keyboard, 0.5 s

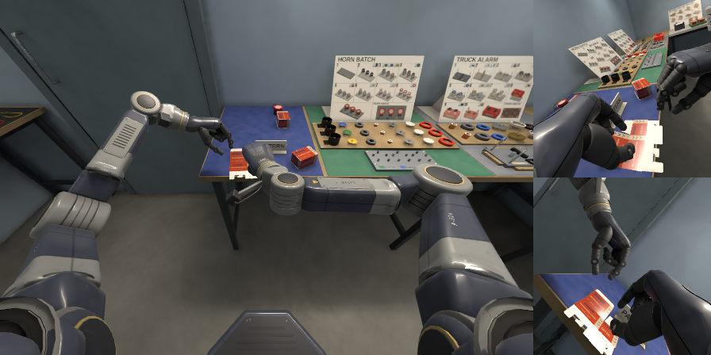R -54 373 420, -20 79 58, -35 -61 71, 9, tips 15 30 124, 15 64 125, 6 43 74, -10 40 65, -21 39 59. L -137 358 485, 44 89 -13, -79 31 -52, 12, tips 15 -27 124, 15 -64 126, 6 -44 74, -10 -40 66, -22 -39 59. Base. Head 0 46. Camera 467, 0 72 70, 100 0 0

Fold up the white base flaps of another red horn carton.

R> a1 f11 s6 i10 e5 j5 x7 thumb 1 2 0 index 1 -3 0 middle 0 0 -1 little 0 1 0 L> f5 s6 i16 q6 l18 x7 thumb 0 -5 -1 index 0 6 -1 middle 0 0 -1 ring 0 0 -1
